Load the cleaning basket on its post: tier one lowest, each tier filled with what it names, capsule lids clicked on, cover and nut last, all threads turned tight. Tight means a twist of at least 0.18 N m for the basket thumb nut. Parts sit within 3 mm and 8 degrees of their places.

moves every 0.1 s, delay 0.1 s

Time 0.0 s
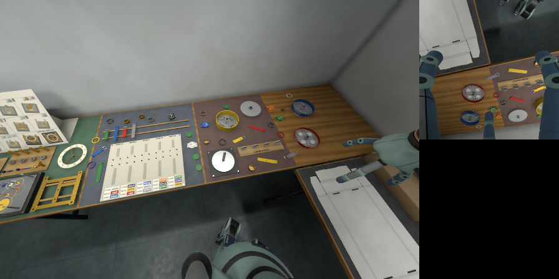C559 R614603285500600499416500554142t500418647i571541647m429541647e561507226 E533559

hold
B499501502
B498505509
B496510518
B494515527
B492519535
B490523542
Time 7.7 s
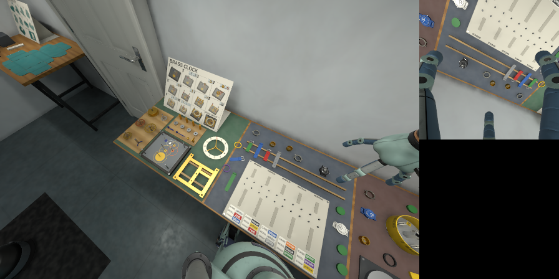C559 R614603285500600499416500554142t500418647i571541647m429541647e561507226 E533559

hold
hold
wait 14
R497501506500501500500t500511500i491495500m509495500
R493503511501502500500t500512500i490494500m510494500
R491505515501502500500t500510499i491495499m509495499
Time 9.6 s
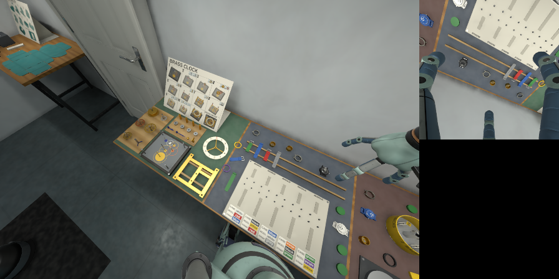C559 R613603287500600500416500555135t500425647i565538647m435538647e562507227 E533559

R490507516500502500500t500507499i491495499m509495499
R488510519500503500500t500506500i490494500m510494500
R487513521500504500500t500506500i489494500m511494500
R486515522500505500500t500506500i489494500m511494500
R486516523500505500500t500507500i490494500m510494500
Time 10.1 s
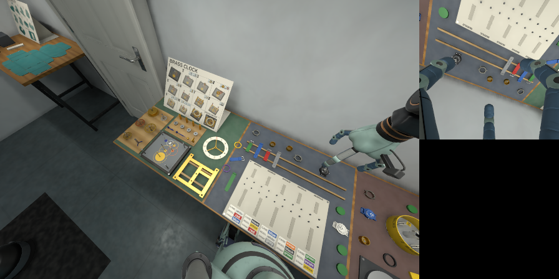C559 R607608297500600499420500560103t500437647i550529647m450529647e563508231 E533559

R486516523501506500500t500508500i490494500m510494500
R486516522501506500500t500508500i490494500m510494500
R487516522501506500500t500509500i490494500m510494500
R487517522500506500500t500509500i491495500m509495500
R487518522500506501500t500511500i496498500m504498500
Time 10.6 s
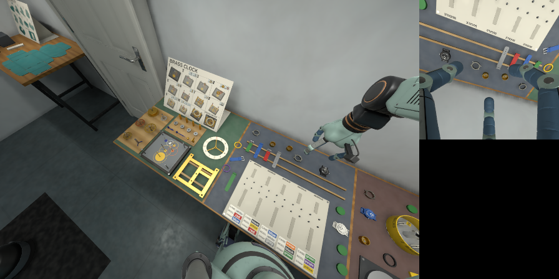C559 R600617309500600500427500568071t500450647i535520647m465520647e565512240 E533559

R486517522501506501500t500512500i497498500m503498500
R486517521501506500500t500501500
R487517521500506500500t500511497i482490494m518490494
R487518522500507500500t500505500i499500500m501500500
R486518522501507500500t500514497i486492495m514492495
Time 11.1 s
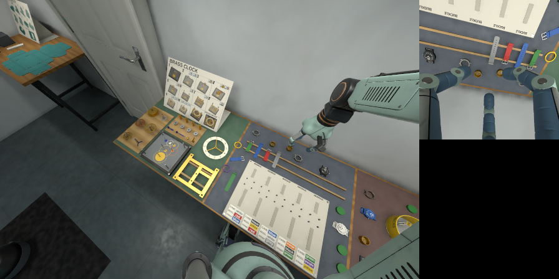C559 R592627321500600499435501576044t500464645i523513644m477513644e566518251 E533559

R486518521501507500500t500499501i508504502m492504502
R487518520501507500500
R488519520500507500500t500495502
R487519521500506500500
R487520520500506500500
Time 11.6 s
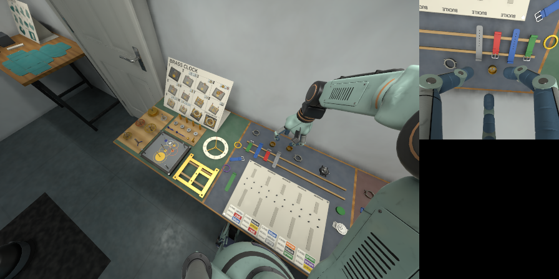C559 R585637332500600499446501584052t500465646i529517646m471517646e566525262 E533559

R487519520501506501500
R487519520501506501500
R487520520501506500500
R487520519500506500500
R487520519500506500500
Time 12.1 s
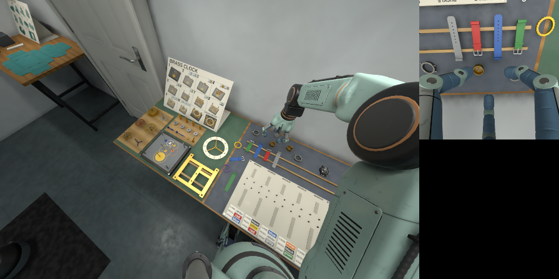C559 R578648343500600500456500590054t500465647i530517646m470517646e564535272 E533559

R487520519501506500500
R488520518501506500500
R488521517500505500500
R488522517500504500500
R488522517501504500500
